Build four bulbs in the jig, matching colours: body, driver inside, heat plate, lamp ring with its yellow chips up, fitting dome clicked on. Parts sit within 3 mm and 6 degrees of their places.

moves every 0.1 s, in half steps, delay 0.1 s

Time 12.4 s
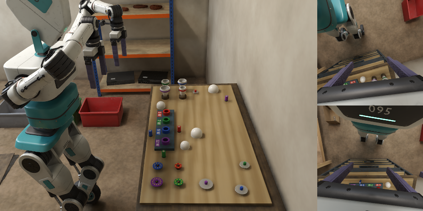C532 R424657559500600500519500598128e410603487 L441665634500600500519500598128e394603692

hold
B504500494
B513500480
B526499463
L505502495 B536498449
R505502495 L505502495 B541498441
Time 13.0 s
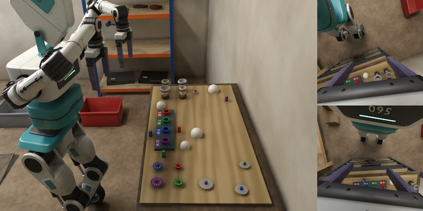C532 R432657549500600500529500596128e410603478 L456665622500600500529500596128e415603684

B541498440
B537498446
B528499459
B516500476
B506500496
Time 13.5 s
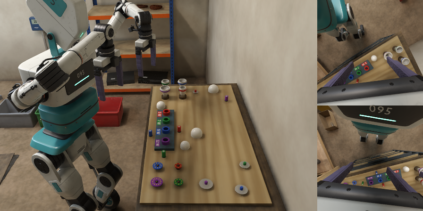C532 R444657529500600500546500589128e409603464 L481665597499600500546500589128e451603666

R497498505 L497498505 B507500515
B515500533
L504502501 B524501547
L504502501 B531501558
R501500502 B535502565
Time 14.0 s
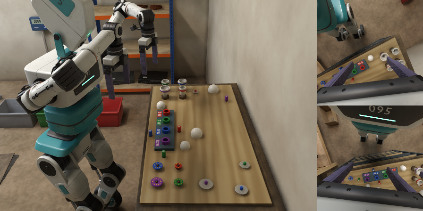C532 R456657535500600500533500594128e431603466 L484664607500600500533500594128e445603672

B535502566
B533502562
B528502554
L498500500 B521501541
B513500525
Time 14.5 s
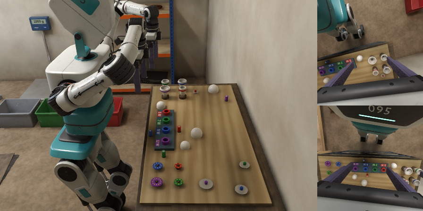C532 R476657548500600500512500599128e467603475 L487665624500600500512500599128e436604679

hold
R497500497 L499498498
hold
hold
hold
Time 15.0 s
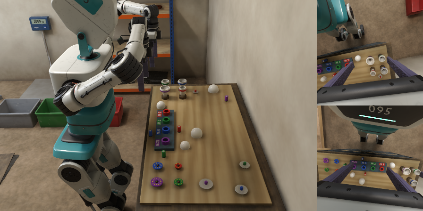C532 R477657549500600500511500599128e469603476 L487664625500600500511500599128e435603679

hold
hold
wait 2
L501500504498498500500
L502500509496494499500
L503500513496492499500e486508509
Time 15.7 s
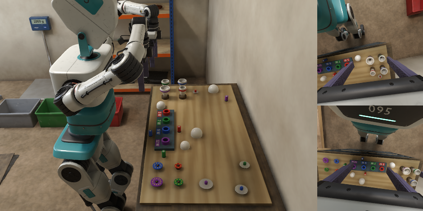C532 R477657549500600500511500599128e469603476 L487664626500600498508502600128e434605680

L505502515494490499500e482508508
L504502517492490498500e480516514
L504502519490488498500e479524518
L505504522490486498500e479526518
L505508522488486497500e480530516
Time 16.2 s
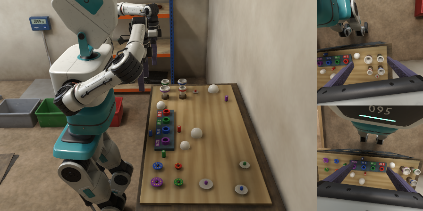C532 R477657549500600500511500599128e469603476 L489665631503600491498510600128e429610684

L506510520486486499500e479536518
L506512518486484499500e483540519
L508516516484486500500e485544519
L510520511482488500500e488548518
L509522504481488502500e494550515
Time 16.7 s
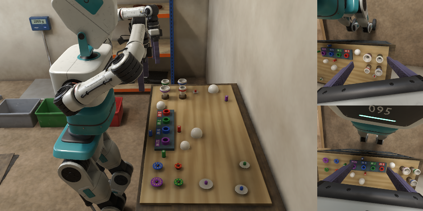C532 R477657549500600500511500599128e469603476 L491669636506597475485525596128e424622689

L511524498483490502500e503552513
L514526491483494502500e512554511
L516526483481496504500e519556509
L516528475483498504500e525556506
L518528467485502503500e532550503
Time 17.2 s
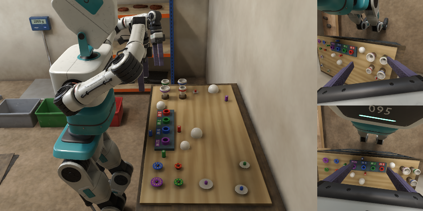C532 R477657549500600500511500599128e469603476 L495676632505591459478541588128e428637692

L520524459487504503500
L521522454489506504500e549544493
Re500498502 L520522449491510504500e554534490
L519520447495512505500e557520487
L522514443499514504500e563512484
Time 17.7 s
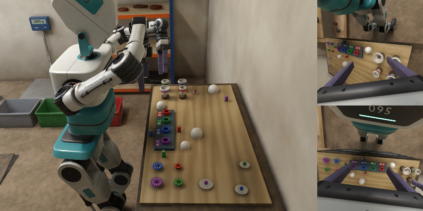C532 R477657549500600500510500599128e469602476 L500682620498587450483549586128e441648690

L519514445501514502500e562502482
L515512452506514501500e556496480
Re500502500 L515510456510512500500e555486476
Re500500498 L516510461513512499500e551476475
L514508466515512497500e545470474
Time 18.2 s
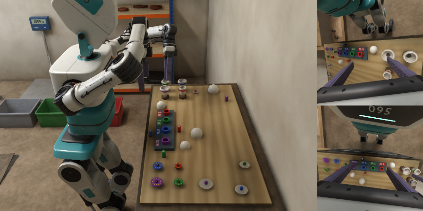C532 R477657549500600500511500599128e469603476 L505686606490590457494542590128e457645683

L514506475517510496500e541466475
L514504483517508496500e537458472
L515502489520508494500e531458474
L515500495520506494500e527456473
L516500502520504494500e520454476
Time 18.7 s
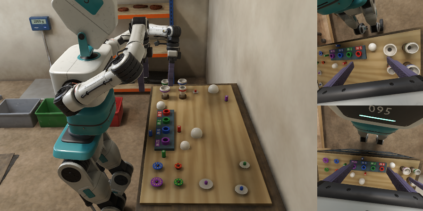C532 R477657549500600500511500599128e469603476 L509687602491596475503525597128e467634676

L517498508520502494500e516456477
L516496510518502492500e511458478
L516494512518500492500e507460481
L515494514516500494500e504464482
L513494513514500495500e504470484
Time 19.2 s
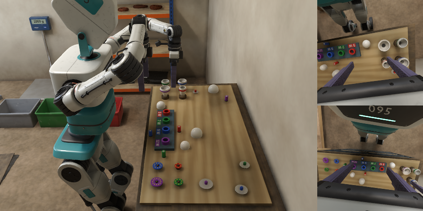C532 R477657549500600500511500599128e469603476 L513686605497600492505508600128e470623670

L511494513511498496500e500476490
L507494512509498496500e500480492
L506496508507500497500e499484494
L505498505
L501498502502500499500
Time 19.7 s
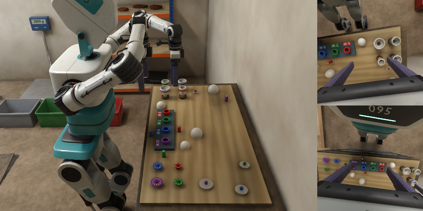C532 R477657549500600500511500599128e469603476 L515684607499600500504500600128e470618668

hold
L500500500
hold
R500500500500500500460 L500500500500500500460
R505500489500500500460 L499496504500500500460
R508498475500500500460 L495490511500500500460
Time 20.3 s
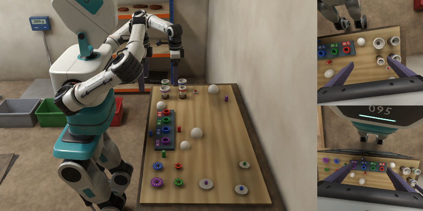C532 R477657548500600500511500599120e469603475 L515684608500600500504500600128e470618668

R514510458500498500460 L491490522
R519526447500498500460 L486492532500500500460
R523544438500498500460 L484500541500500502464
R527556430500498500460 L482508549
R527564428498498500476 L480516551500500500500
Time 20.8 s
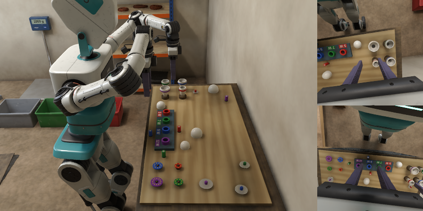C532 R483666533500600501509499600035e468611460 L512683617500600500504500600060e464621675

R525566430498498500500e483542441 L480518549
R524566434500498500500e478542444 L480522549
R524568434500498500500e478544447 L481524547
R524570434498498500500 L483526547
R524570434498498500500 L483526545
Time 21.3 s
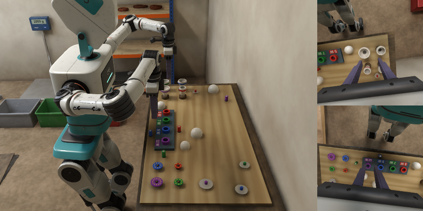C532 R490684514500600500507500600030e462624445 L506689631500600500504500600060e453629684

R523572438500496500500 L483530545
R523572438 L484534543
R521566445 L485532536500500502500
R517554455499498498500 L489528528
R514542466 L493524519
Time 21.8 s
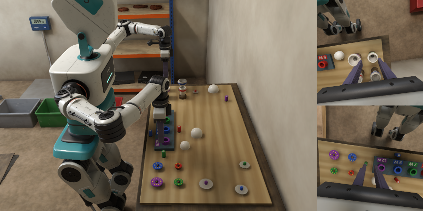C532 R495703499500600500505500600030e455635435 L502698641499600499504501600060e444637689

R509530478 L495518511
R505516489500500500500 L499510506
R501506496 L500504502
hold
hold
R500510502e500496500 L500512500
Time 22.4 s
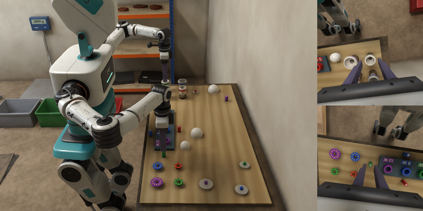C532 R497707495500600500504500600030e454638434 L502700643499600499504501600060e443638689

R498522501 L500526500
R500526502 L498530500
R500526502 L500528500
R500518500 L500522500
R500512500 L500514500
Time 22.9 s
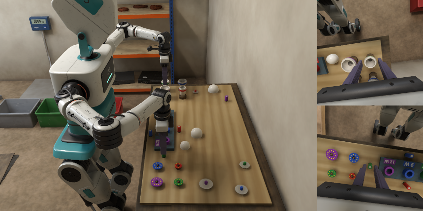C532 R496713496500600500504500600030e454639434 L502707643499600500504500600060e443640689

hold
R500502500 L500502500
hold
hold
L500500500500500500485
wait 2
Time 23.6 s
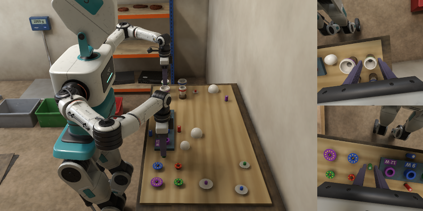C532 R496714496500600500504500600030e454640434 L502708643499600500504501600060e443640689

hold
L500494500500500500496
L500468500
L500442500e500484498
L499430494e505478497
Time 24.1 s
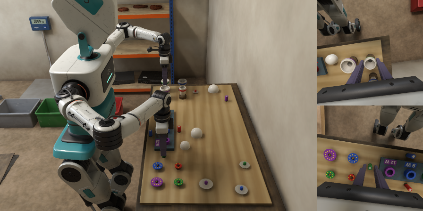C532 R496714496500600500504500600030e454640434 L502703643500600499504501600047e443639689

L500430482e514474493
L500434457e530464485
L500438432e543450475
L498452413e553448467
L498470403e557450460
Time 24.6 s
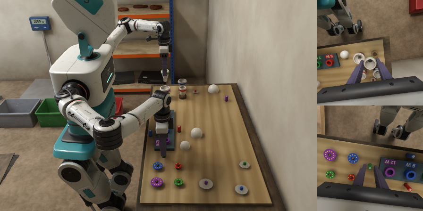C532 R496714496500600500504500600030e454640434 L502685632500600500504500600047e452627684

L499486399e558454454
L500496397e560458448
L500504395e561462441
L500508397e558466436
L500512397e555470431
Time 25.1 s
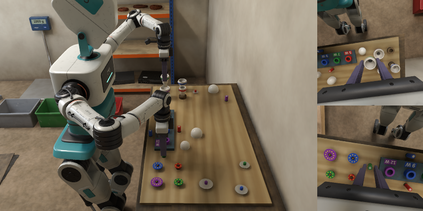C532 R496714496500600500504500600030e454640434 L501683604499600501504499600047e469616668

L500516397e554476427
L499522399e553484422
L499526399e548488417
L501528400e545494414
L500530403e541500415
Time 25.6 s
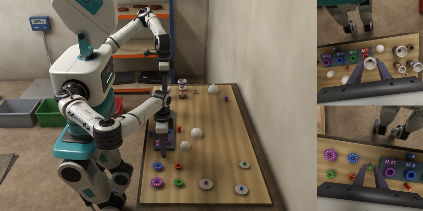C532 R496714496500600500504500600030e454640434 L500689576499600500504500600047e483611645

L501530418e532504425
L501530434
L502524455
L501518471
L499510485
